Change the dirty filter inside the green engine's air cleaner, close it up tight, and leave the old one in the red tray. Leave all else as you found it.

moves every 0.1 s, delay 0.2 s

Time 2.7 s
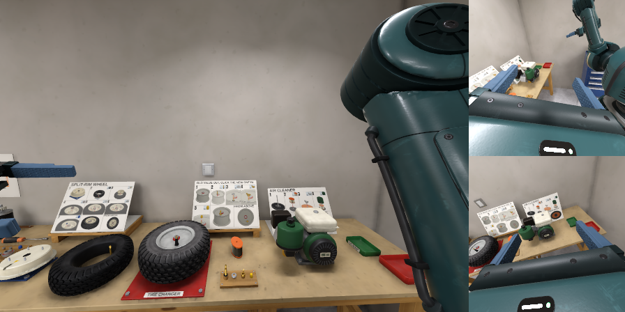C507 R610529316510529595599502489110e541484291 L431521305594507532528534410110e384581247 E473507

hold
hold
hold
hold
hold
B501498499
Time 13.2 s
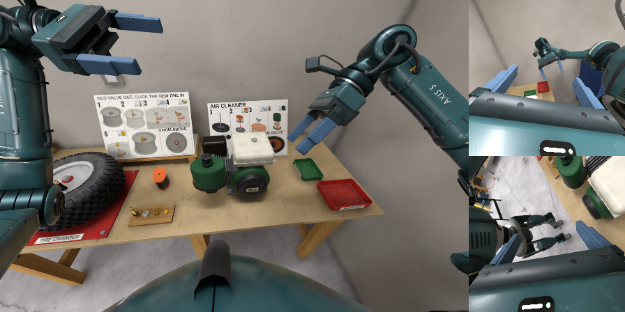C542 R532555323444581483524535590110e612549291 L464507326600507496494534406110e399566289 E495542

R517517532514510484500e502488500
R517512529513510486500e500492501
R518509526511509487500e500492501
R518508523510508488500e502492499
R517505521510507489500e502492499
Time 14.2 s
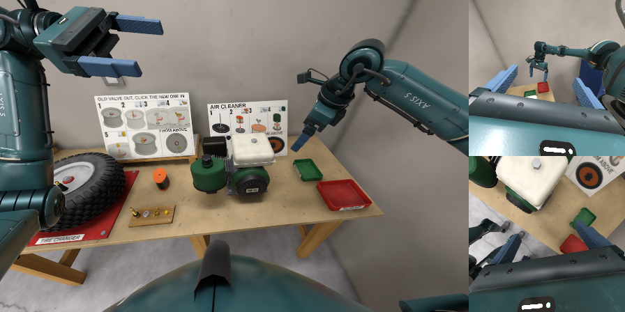C542 R549565349486595529556483581110e612541292 L464507326600507496494534406110e399566289 E495542

R505499505503502497500
hold
R501500501
hold
hold
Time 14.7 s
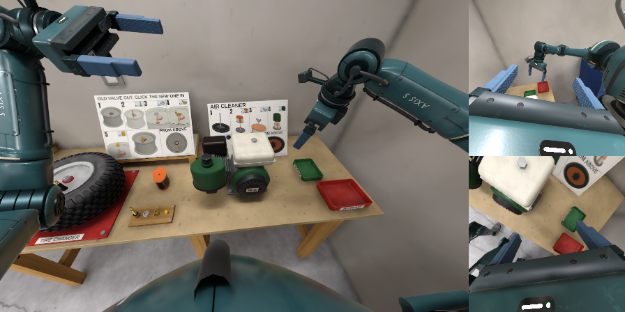C542 R551566351490594533557479579110e612541292 L464508326600507496494534406110e399567289 E495542

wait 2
L503515503501501509460
L507530506503502518460
L509542510504504526460
L510549511505504530463
L510553512506504533500
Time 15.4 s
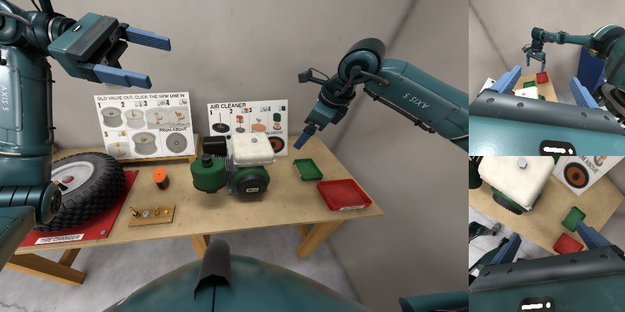C542 R551566351490594533557479579110e612541292 L467521329594535493481534408084e399563290 E495542

L508553513506504533500e501477508
L507552513505504533500e499472507
L506552513505504533500e500467507
L506550513506504533500e507470509
L505550514506504533500e513469511
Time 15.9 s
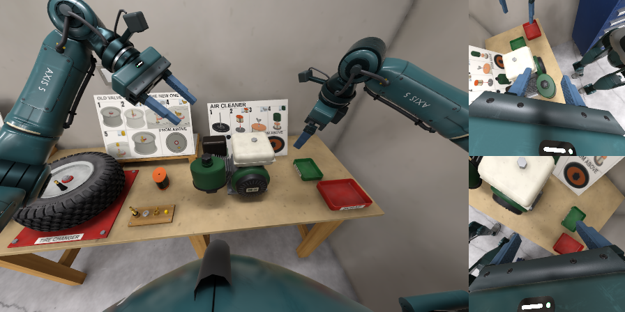C542 R551565351490594532557479579110e612541292 L471549336557582493455524414060e399549295 E495542

L505548514506504532500e519471513
L504545513506504531500e523475512
L504537511505503526500e526481512
L503528509503502520500e523484509
L501515505502501511500
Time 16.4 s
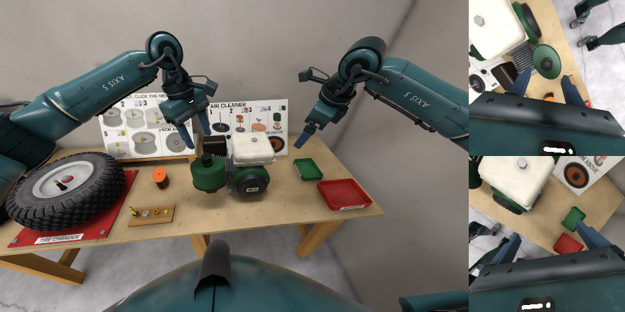C542 R550565351490594533557479579110e612541292 L473570342510599498442505419060e409535301 E495542

L500505501
hold
L500500500500500500500
hold
hold
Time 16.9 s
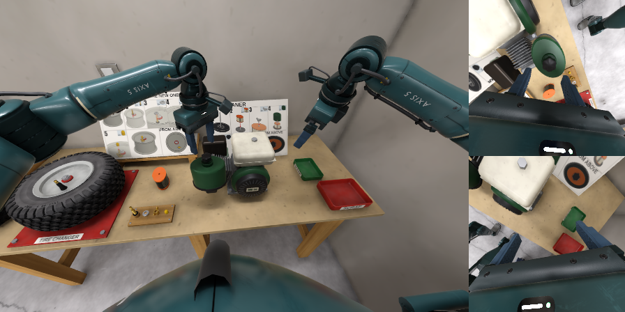C542 R550565351490594533557479579110e612541292 L474574343500600500441500419060e413533302 E495542

hold
L503508496500500500486
L505517493
L505520494
L502518497
L501516499
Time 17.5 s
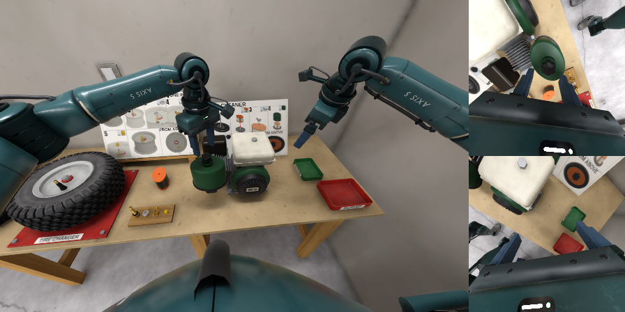C542 R550565351490594532557479579110e612541292 L475578342500600500441500419046e413536302 E495542

L500514500
L500509500
L500503500
hold
hold
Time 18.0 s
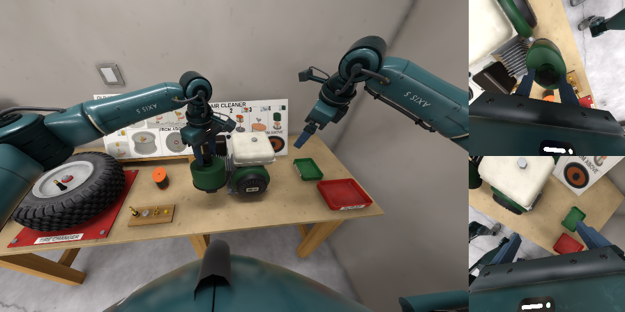C542 R551565351490594532557479579110e612541292 L476585341500600500441500419046e412539302 E495542

L500499500500500500460
L500500500500500500460
L500500500500500500460
L500500500500500500467
hold
hold
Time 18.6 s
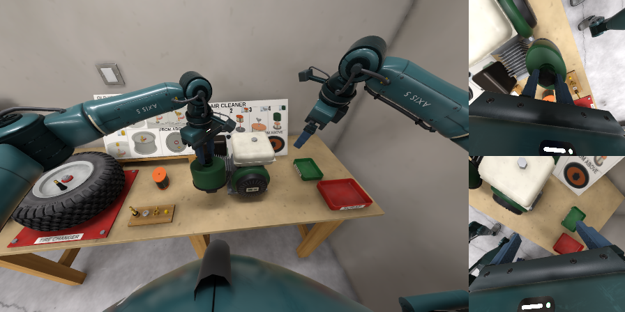C542 R551565351490594533557479579110e612541292 L476585341500600500441500419031e412539302 E495542

L500500500500488500500
L500500500500467500500
L500500500500450499500
L500500500500445499500
L500500500501444499500
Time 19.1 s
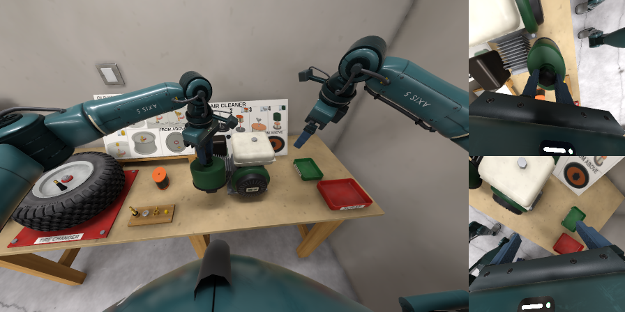C542 R550565351490594532557479579110e612541292 L475585341500600500488500401031e412539302 E495542

L500500500501445499500
L500500500501444499500
L500500500500445499500
L500500500500445500500
L500500500500445499500
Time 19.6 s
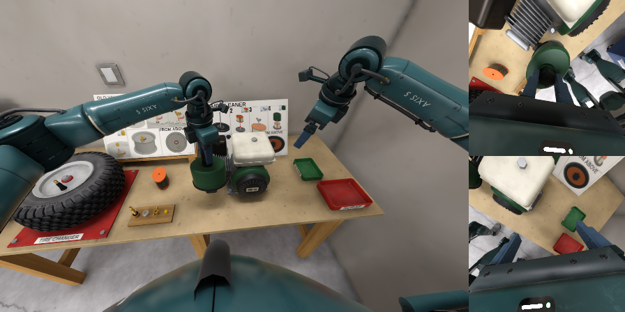C542 R550565351490594532557479579110e612541292 L475585341500600500571500430031e412539302 E495542

L500500500500444499500
L500500500501444499500
L501500500501444499500
L501500500501444499500
L501501500501444499500
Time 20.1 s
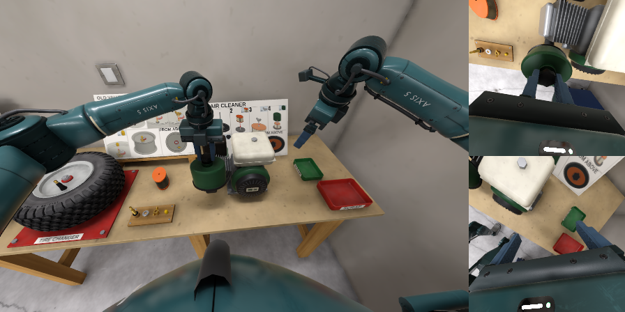C542 R550565351490594532557479579110e612541292 L475585341499600500597501523031e413540302 E495542

L501501500501444498500
L501501500501445498500
L501501500501444499500
L501501500501444499500
L501501500501444499500
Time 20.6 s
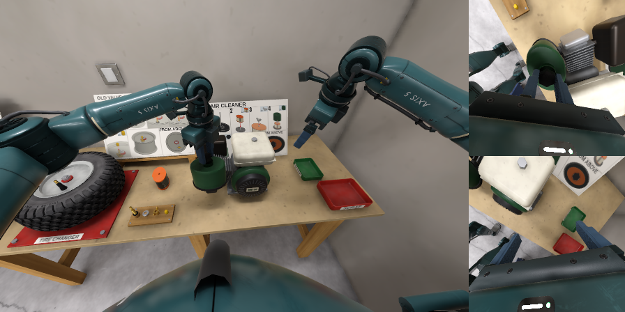C542 R551565351490594533557479579110e612541292 L475585341499600499522501597031e413540302 E495542

L501501500501456499500
L501501500501478499500
hold
hold
L501500500501500500510
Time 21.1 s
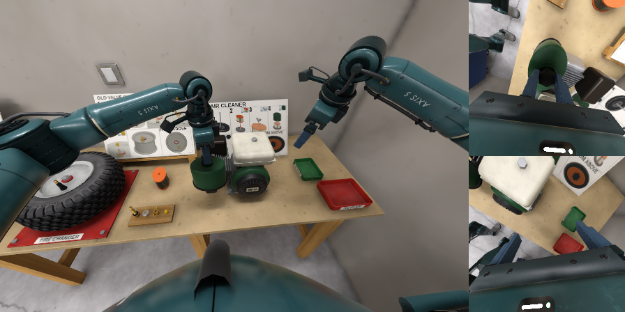C542 R551565351490594532557479579110e612541292 L475585341500600499473501596031e413541302 E495542

L501500500501504500509
L500500500501525500500
L499500500501548500500
L499500500500559501500
L500500500500561501500
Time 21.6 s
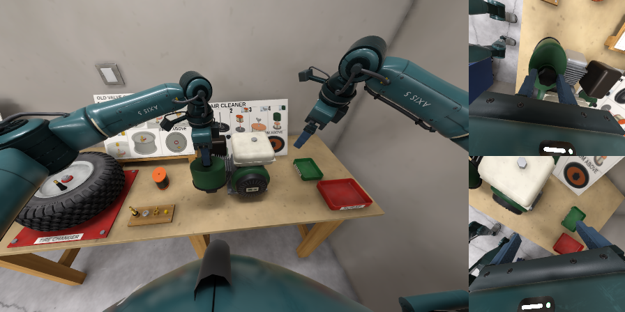C542 R551565351490594532557479579110e612541292 L475585341500600500518500598040e413541302 E495542

L500500501500563501500
L500500500500562500500
L500500500500562500500
L500500500500562501500
L500500500500562501500
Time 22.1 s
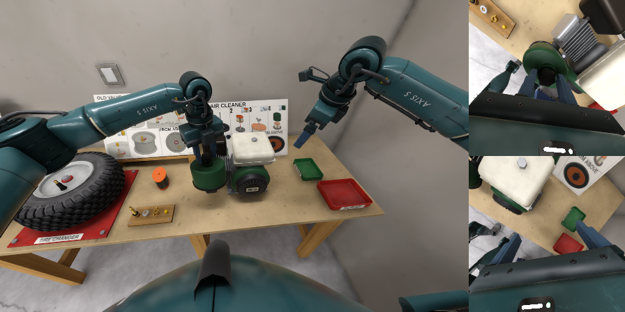C542 R551565351490594533557479579110e612541292 L475585341500600500597500526040e412540302 E495542

L500500500500561501500
L500500500500561500500
L500500500500562500500
L500500500500562501500
L500500500500561501500
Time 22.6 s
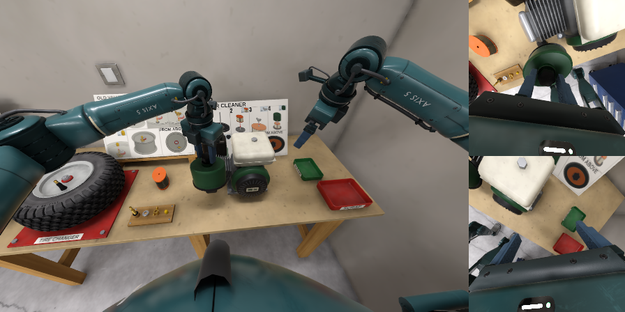C542 R550565351490594532557479579110e612541292 L475585341500600500565500424040e412539302 E495542

L500500500500562501500
L500500500500561500500
L500500500500561501500
L500500500500562501500
L500500500499563501500
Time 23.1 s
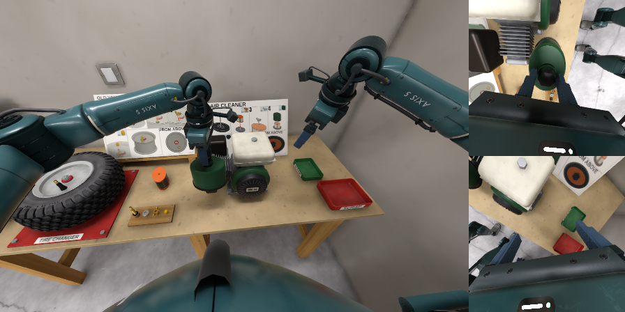C542 R551565351490594532557479579110e612541292 L475585341500600500471500404040e412539302 E495542

L500500500499562501500
L500500500500561501500
L500500500500561500500
L500500500500562500500
L500500500500562501500
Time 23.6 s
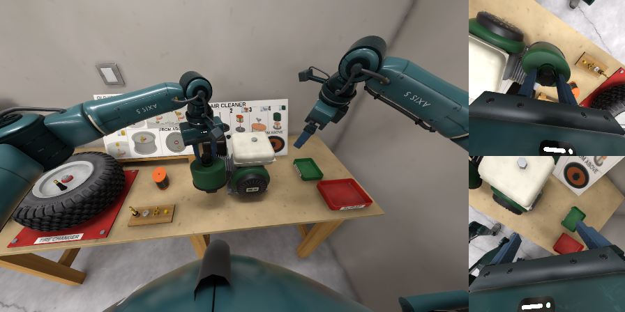C542 R550565351490594532557479579110e612541292 L475585341500600500401500485040e412539302 E495542

L500500500500561501500
L500500500500558501500
L500500500500537501500
L500500500500514500500
hold
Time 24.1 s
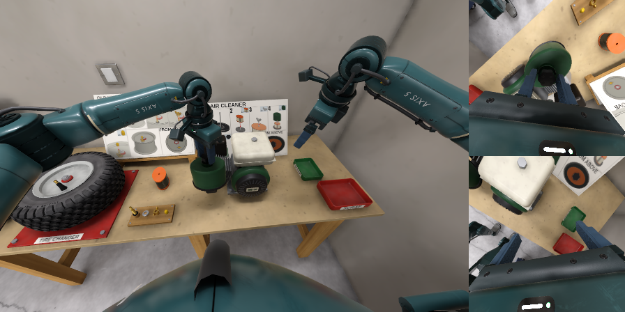C542 R551565351490594532557479579110e612541292 L475585341500600500434500575040e412538302 E495542

hold
L500500500500499500461
hold
hold
hold
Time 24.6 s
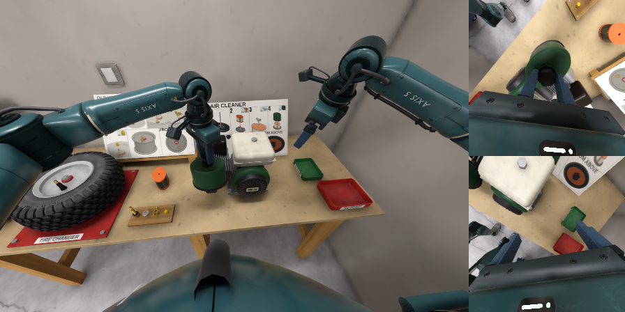C542 R551565351490594532557479579110e612541292 L475585341500600500434500576031e412538302 E495542

L500500500500496500500
L500500500500475500500
L500500500500453500500
L500500500500441500500
L500500500500438499500
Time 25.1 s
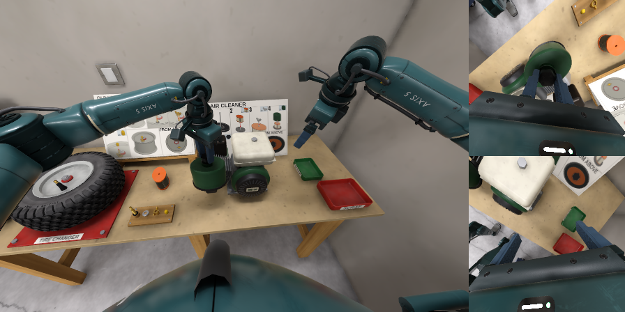C542 R551565351490594532557479579110e612541292 L475585341500600500413500549031e412538302 E495542

L500500500500438499500
L500500500500439499500
L500500500501438499500
L500500500501438498500
L500500500501438498500
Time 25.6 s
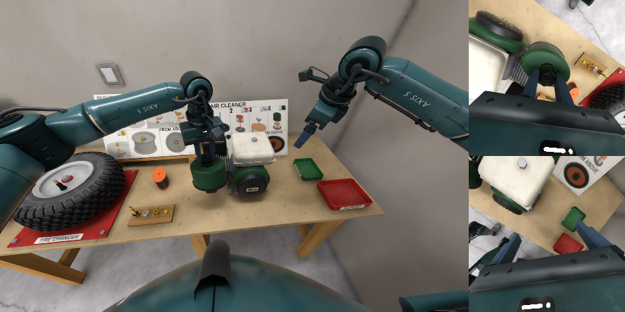C542 R550565351490594532557479579110e612541292 L475585341499600500425499434031e413539302 E495542

L500500500501437498500
L500500500501437499500
L500500500501439499500
L500500500502438499500
L500500500502438499500
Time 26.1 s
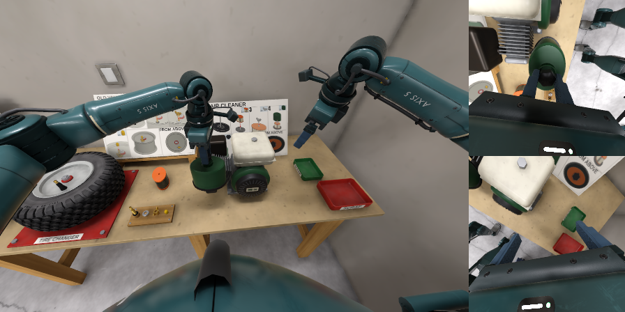C542 R550565351490594532557479579110e612541292 L475585341500600499516499401031e413539302 E495542

L500500500502438499500
L500500500501438500500e498497499
L500500500501438500500
L500500500501439500500
L500500500500439500500
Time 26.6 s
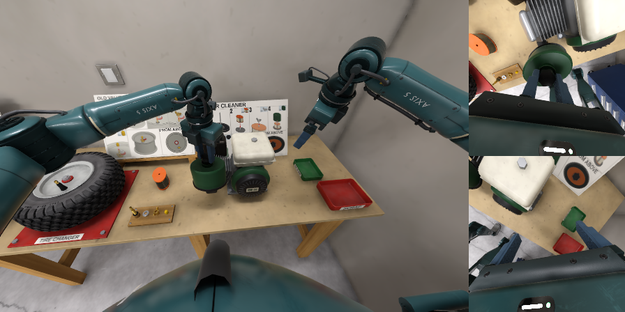C542 R550566351490594533557479579110e612541292 L475585341500600500599500483031e412540302 E495542

L500500500500438500500
L500500500500438499500
L500500500500438499500
L500500500501439499500
L500501500501439499500
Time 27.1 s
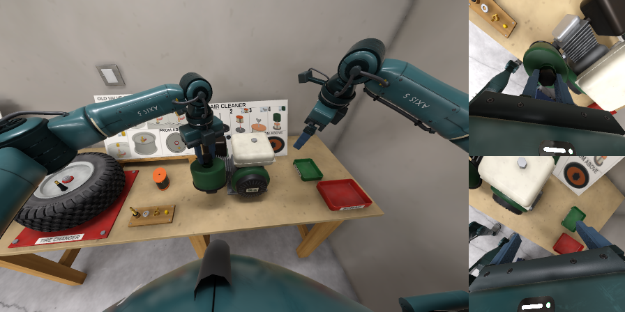C542 R551566351490594532557479579110e612541292 L475585341499600500558501582031e413540302 E495542

L500501500501438499500
L500501500501442499500
L500501500501463499500
hold
hold
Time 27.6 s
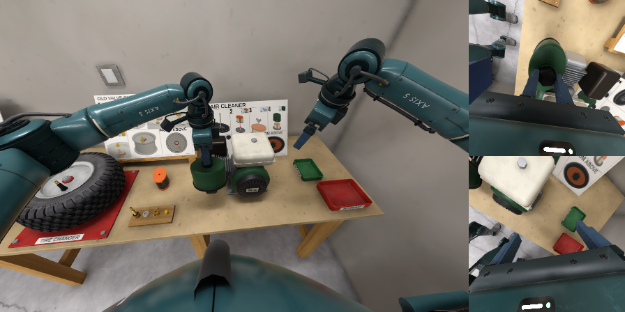C542 R550566351490594532557479579110e612541292 L475585341499600499474501597031e413541302 E495542

hold
L500500500501500500510
L500500500501504500509
L500500500501525500500
L500499501500547500500
L500499501500559500500
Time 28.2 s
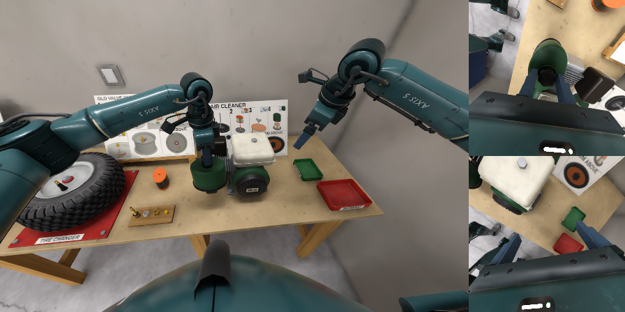C542 R550566351490594532557479579110e612541292 L475585341500600500487500599040e413541302 E495542

L500500500500562500500
L500500500500562500500
L500500500500562501500
L500500500500561501500
L500500500500562500500
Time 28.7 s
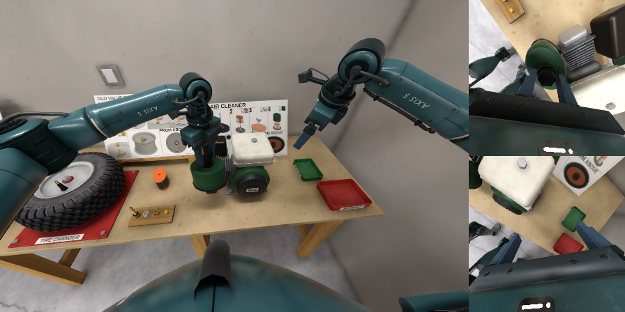C542 R550566351490594533557479579110e612541292 L475585341500600500582500557040e413540302 E495542

L500500500500563500500
L500500500500561501500
L500500500500562501500
L500500500500562500500
L500500500500561500500
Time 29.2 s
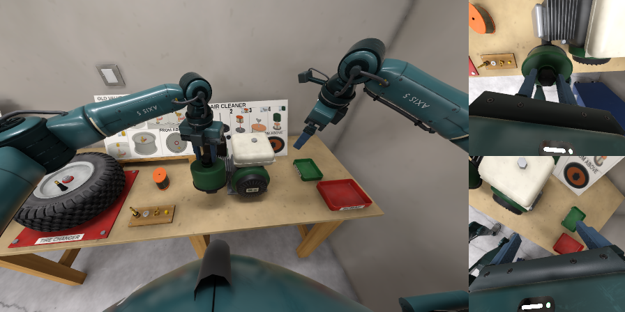C542 R550566351490594532557479579110e612541292 L475585341500600500586500450040e413540302 E495542

L500500500500562501500
L500500500500561501500
L500500500500561501500
L500500500500562500500
L500500500499562501500
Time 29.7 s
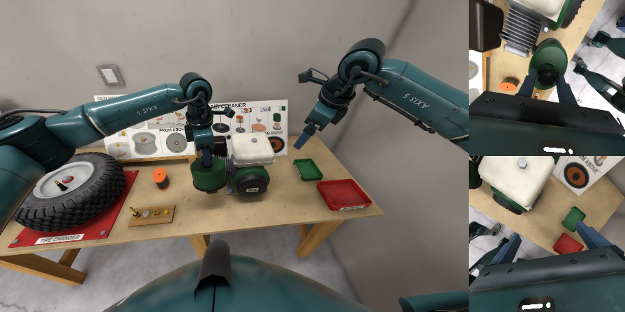C542 R550566351490594532557479579110e612541292 L475585341500600500504500400040e412539302 E495542

L500500500499561501500
L501500500500562501500
L500500500500562500500
L499500500500562500500
L500500500500562501500
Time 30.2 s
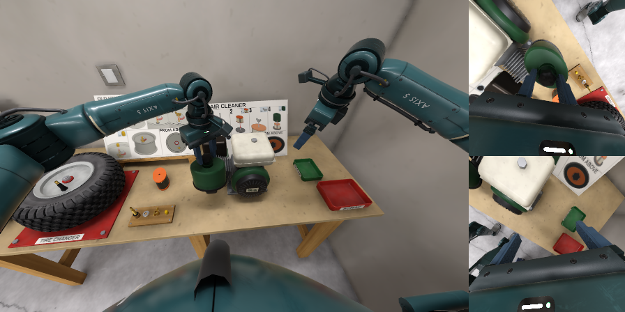C542 R550566351490594532557479579110e612541292 L476585341500600500407500463040e412539302 E495542

L500500500500562501500
L500500500500562501500
L500500500500558501500
L500500500500537501500
hold
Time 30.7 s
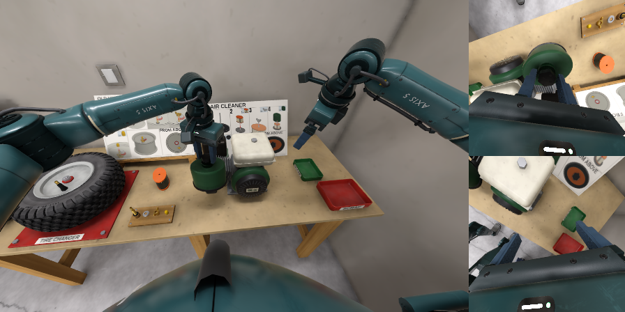C542 R550566351490594532557479579110e612541292 L475585341500600500426500567040e412538302 E495542

L500500500500502500500
hold
L500500500500500500461
hold
hold
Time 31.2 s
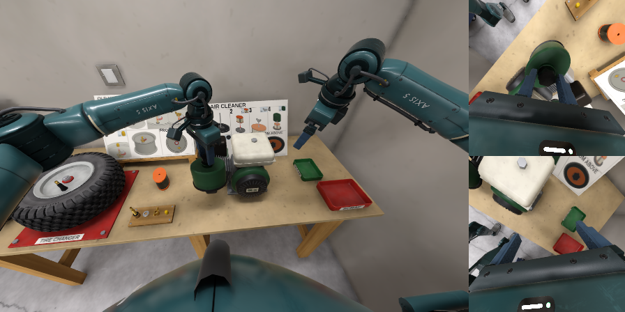C542 R550566351490594532557479579110e612541292 L475585341500600500435500576032e412538302 E495542

hold
L500500500500496500500
L500500500500475500500
L500500500500452499500
L500500500500441499500
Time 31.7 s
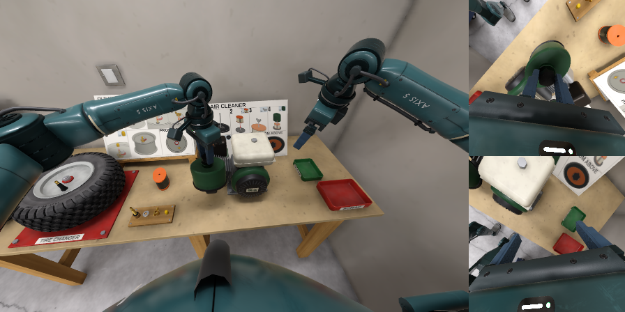C542 R550566351490594532557479579110e612541292 L475585341500600500418500558031e412538302 E495542

L500500500500439499500
L500500500500438499500
L500500500500438499500
L500500500501437498500
L500500500501438498500
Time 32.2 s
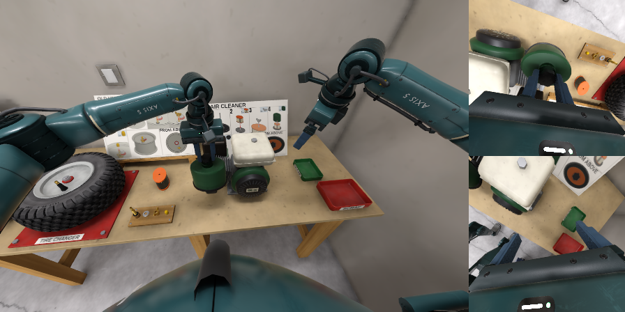C542 R550566351490594532557479579110e612541292 L475585341499600499412499452031e413539302 E495542

L500500500501438498500
L500500500501438499500
L500500500501438499500
L500500500501438499500
L500500500501438499500
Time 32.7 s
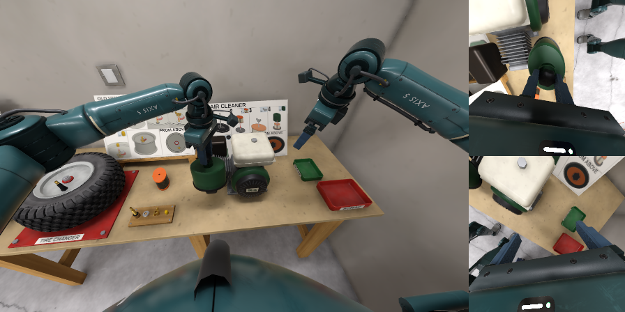C542 R550566351490594532557479579110e612541291 L475585341500600499494499400031e413539302 E495542

L500500500501438499500
L500500500501438499500
L500500500501439500500
L500500500500438500500
L500500500500437500500
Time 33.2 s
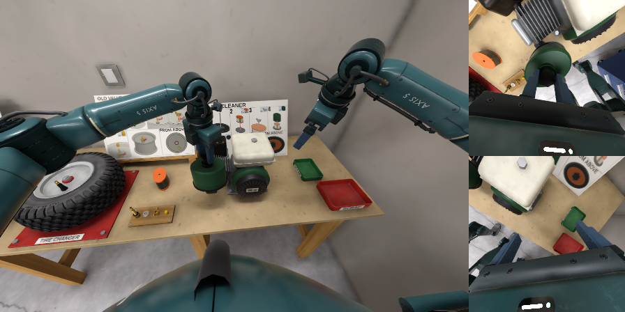C542 R550566351490594532557479579110e612541292 L475585341500600500592500462031e412540302 E495542

L500500500500439500500
L500500500500439499500
L500500500501438499500e499497500
L500500500501438499500
L500500500500437499500
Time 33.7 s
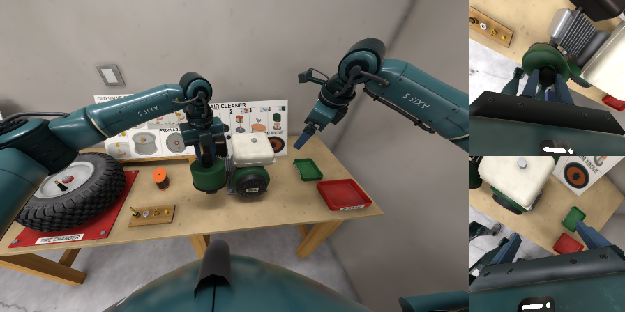C542 R551566351490594532557479579110e612541292 L475585341499600500582500557031e413540302 E495542

L500500500500438499500
L500501500501439499500
L500501500501442499500
L500501500501463499500
L500501500500486499500
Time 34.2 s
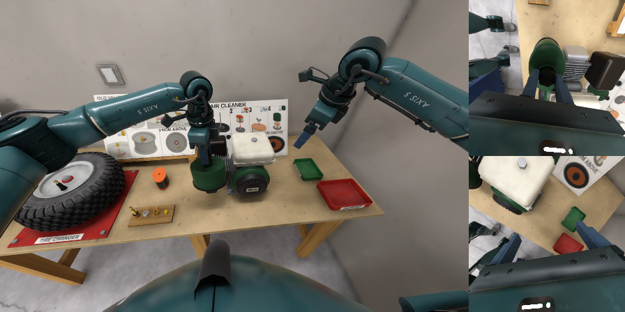C542 R550565351490594533557479579110e612541292 L475584341500600500485500599031e413540302 E495542

hold
hold
L500500500500500500510
L500500500500504500508
L500499500500525500500
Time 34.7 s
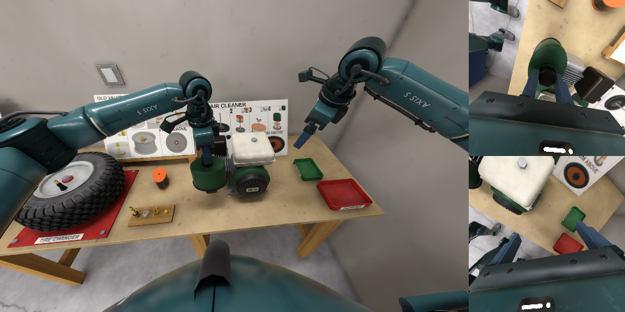C542 R550565351490594532557479579110e612541292 L475585341500600499473501596039e413540302 E495542

L500499500500548501500
L500500500501559501500
L500500500500562500500
L500500500500562500500
L500500501500562501500
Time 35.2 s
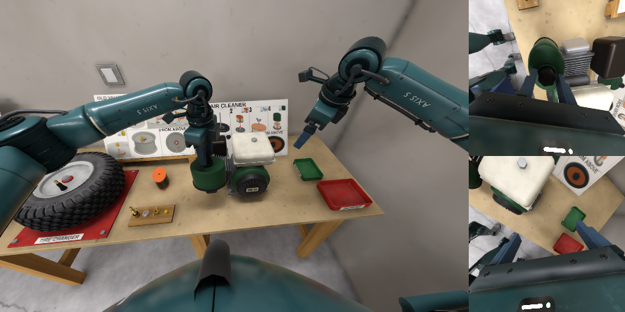C542 R550565351490594532557479579110e612541292 L475584341500600500549500587039e412540302 E495542

L500500500500562501500
L500500500500562501500
L500500500500562500500
L500500500500563500500
L500500500500563501500
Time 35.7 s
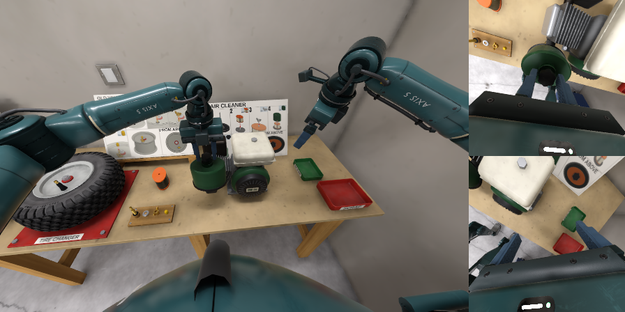C542 R550565351490594533557479579110e612541292 L475584341500600500600500493039e412539302 E495542

L500500500500562501500
L501500500500562501500
L500500500500562500500
L500500500500561500500
L500500500500561501500
